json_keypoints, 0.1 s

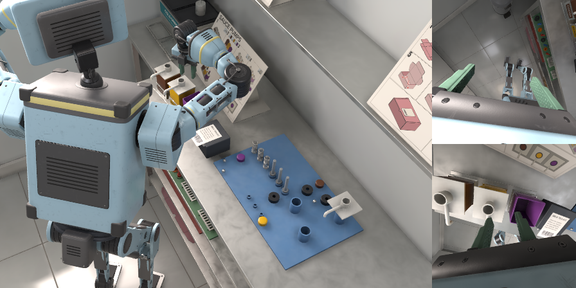R 537 -190 215, 0 -1 -100, -27 -96 1, 43. L 358 244 407, 0 0 -100, 0 -100 0, 110. Base. Camera -948 -633 1578, 64 14 -76, 22 -97 1
{"right": {"points": [537.5, -188.2, 335.5, 545.7, -159.3, 215.1, 528.8, -220.0, 215.9]}, "left": {"points": [357.8, 244.0, 527.3, 357.8, 178.8, 407.4, 357.8, 308.8, 407.3]}, "base": [0.0, 0.0, 0.000]}

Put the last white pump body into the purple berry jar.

{"right": {"points": [509.6, -232.3, 346.1, 518.3, -204.7, 225.5, 499.3, -264.8, 226.8]}, "left": {"points": [357.3, 243.4, 527.9, 357.4, 178.4, 407.9, 357.4, 308.4, 407.9]}, "base": [-0.1, -0.1, 0.000]}
